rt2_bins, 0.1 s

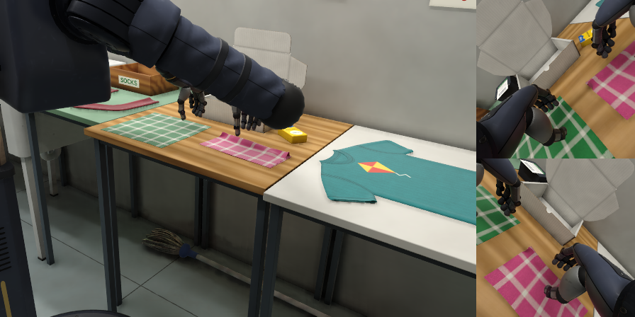R 571 -19 57, 1 0 -100, 91 41 1, 46, tips 15 16 125, 21 77 126, 4 77 126, -13 77 121, -27 79 109. L 532 169 57, 1 0 -100, -100 0 -1, 46, tips 15 -16 124, 21 -77 125, 4 -77 125, -12 -78 122, -27 -79 109. Base. Camera -253 -834 445, 65 65 -39, 72 -69 6

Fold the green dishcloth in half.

0 120 145 127 128 128 129 133 128 128 128 128 128 128 128 128 128 128 128 128 128 128 128 119 145 127 127 128 130 133 128 128 128 128 128 128 128 128 128 128 128 128 128 128 128 128 128 128
